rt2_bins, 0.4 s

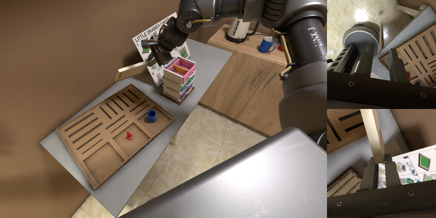R 675 -221 232, 51 30 -80, 82 11 57, 13. L 399 385 347, 0 0 -100, 87 -50 0, 26. Base. Camera 118 -31 640, 55 -26 -79, -42 -91 0

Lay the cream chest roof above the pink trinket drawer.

0 123 73 138 142 74 140 238 128 128 128 128 128 128 195 128 128 128
